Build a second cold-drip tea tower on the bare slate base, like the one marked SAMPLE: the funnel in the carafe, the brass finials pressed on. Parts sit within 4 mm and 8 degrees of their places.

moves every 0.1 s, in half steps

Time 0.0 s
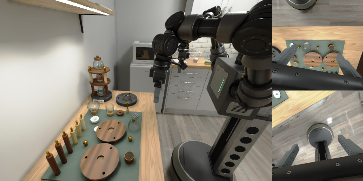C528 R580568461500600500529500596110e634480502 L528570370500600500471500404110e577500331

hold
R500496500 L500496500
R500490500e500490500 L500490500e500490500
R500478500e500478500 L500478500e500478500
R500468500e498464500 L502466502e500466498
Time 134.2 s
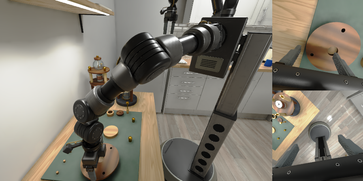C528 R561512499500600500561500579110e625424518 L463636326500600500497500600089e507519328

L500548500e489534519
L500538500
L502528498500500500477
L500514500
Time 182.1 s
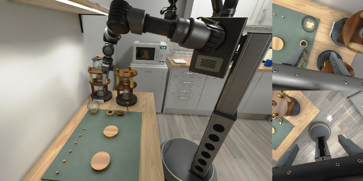C528 R560512499500600500561500579110e625424518 L447591447481598500500500600072e483495397

L431586463501488514500e491584487
L431584459501488514500e493584491
L430578457499488512500
L432570457499490510500
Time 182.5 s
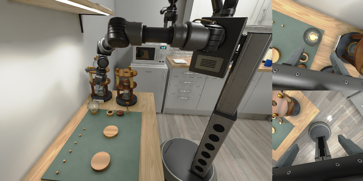C528 R560512499500600500561500579110e625423518 L433606439474596498492500600072e482510396

L447560466501494508500
L462542477
L481522489
hold
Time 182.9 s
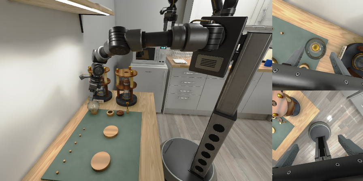C528 R560512499500600500561500579110e625423518 L425615434471596497489500599072e483517398

hold
hold
hold
hold
L500500502
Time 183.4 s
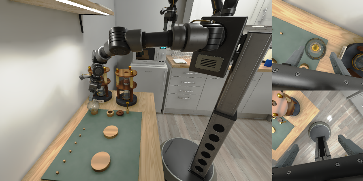C528 R560512499500600500561500579110e625423518 L425615434470595497489500599072e483517398

hold
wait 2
L502514498
L502528498498498500500
L502536496
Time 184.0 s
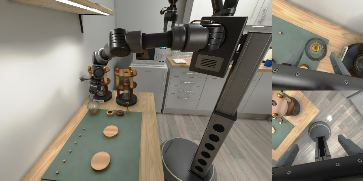C528 R561512499500600500561500579110e625423518 L425619434471596496489500599072e483519399

L502534500
L500528498
L502522500500500500476
L500510500
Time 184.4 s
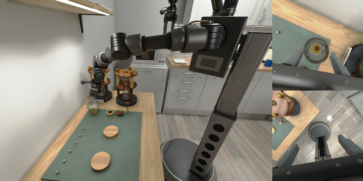C528 R560512499500600500561500579110e625423518 L425624433471595496488501599072e483523401

L502506502
hold
hold
L500500500
L500498500
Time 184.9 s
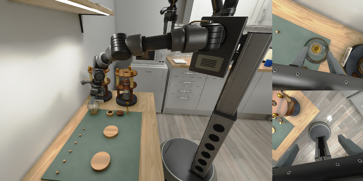C528 R561512499500600500561500579110e625423518 L425624433470595496488500599053e484524401

L500480500500500500494
L500458500
L500428500
L506406502500502500500
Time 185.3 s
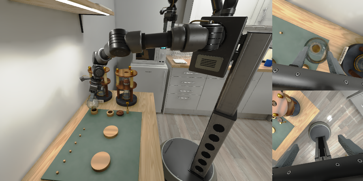C528 R560512499500600500561500579110e625423518 L425615433470595496488500599053e483519399

L519392507500506500500
L533388511500510500500e499418460
L547392512500512498500e503420458
L557396514500514498500e505428461
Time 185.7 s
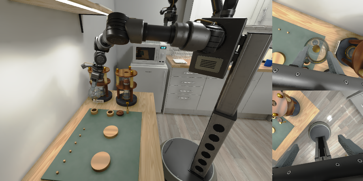C528 R560512499500600500561500579110e625424518 L432595435470595498495500600053e482505391

L567400515500516498500e507434463
L574410516500518500500e509442465
L580414518500518500500e512444469
L584420521500516500500
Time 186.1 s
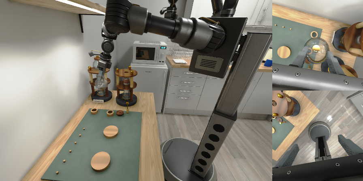C528 R560512499500600500561500579110e625424518 L446578439470595502507500600053e484493384

L577416530500516498500
L563412541500516498500e517430515
L552406552500518498500e522418530
L547404560500518500500e529408542
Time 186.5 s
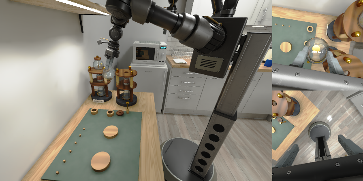C528 R560512499500600500561500579110e625424518 L457561446471596505517500598053e487480385

L543408565500516500500e530420546
L544412569500516500500
L548424574500516500500e531440558
L554440580500516500500e535440565
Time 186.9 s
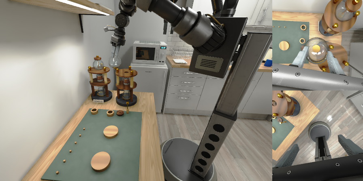C528 R560512499500600500561500579110e625424518 L466545460472596508528500596053e493467394

L561470587500516500500e532456574
L567500587500516500500
L564536579500516500500
L557556566500514500500
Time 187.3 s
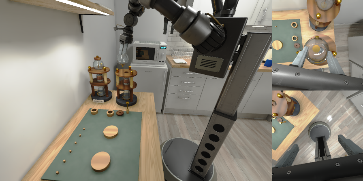C528 R561512499500600500561500579110e625424518 L478547476472596511538500593053e497462408

L542560545
L526546526
L515526511
L506508504
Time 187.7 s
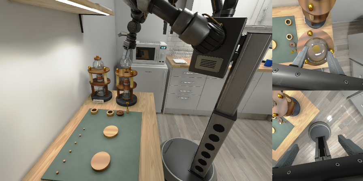C528 R560512499500600500561500579110e625424518 L483555481473596511540500592053e496467416

hold
hold
hold
hold
hold
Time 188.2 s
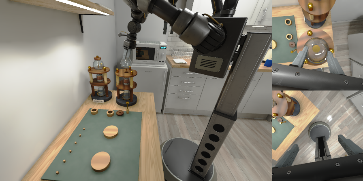C528 R560512499500600500561500579110e625424518 L483555481473596511540500592053e496467416

L500498498
hold
hold
hold
L502508500
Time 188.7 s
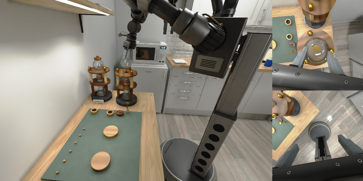C528 R560512499500600500561500579110e625424518 L483555481473596511540500592053e496467416

L504518498
L504522498
L502518500
L500518500
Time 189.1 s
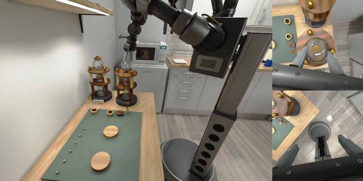C528 R560512499500600500561500579110e625424518 L483558480473596512540500592053e495469416

L500522500
L500526500
L500524500
L502516500
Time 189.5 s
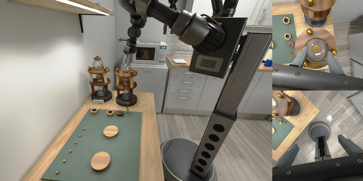C528 R560512499500600500561500579110e625424518 L483563480473596511540500592053e494472418

hold
hold
hold
hold
L500500500500502500514
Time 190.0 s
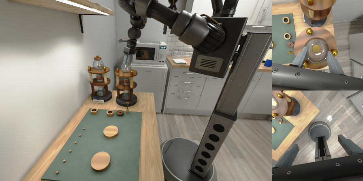C528 R561512499500600500561500579110e625424518 L483564480473596512540500592053e494473418

L500498500
L500498500500500500500
L500494500e504490500
L500478500e508480495
